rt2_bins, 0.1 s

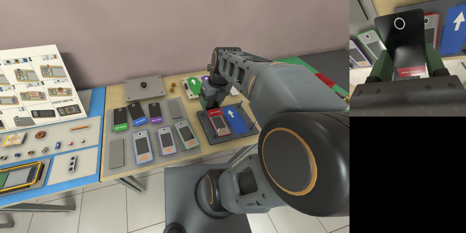R 373 -15 132, 0 1 -100, 20 -98 -1, 59. Base. Head -4 54. Camera 12 161 548, 58 -4 -81, -7 -100 0

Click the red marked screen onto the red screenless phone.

0 123 117 119 128 128 128 110 128 128 128 128 128
